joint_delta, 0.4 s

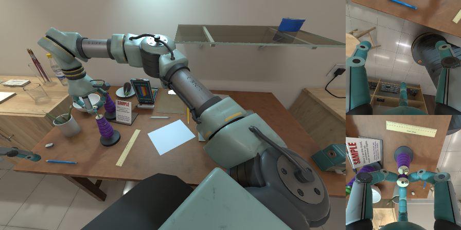R joints 105 13 -98 64 -112 112 90, 600 -78 199, 0 0 -100, -23 97 0, 24, tips 0 -21 132, 17 9 131, -18 9 131. L joints 108 41 -94 104 -114 116 -66, 479 201 210, 0 0 -100, 0 -100 0, 142, tips 0 82 147, 71 -41 147, -71 -41 147. Torso joints 256. Base. Head -41 43. Camera 89 -54 547, 55 -48 -69, -66 -75 0

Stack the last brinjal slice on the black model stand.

R478505503516492479522485t500503498i495498497m504497497 B500500500
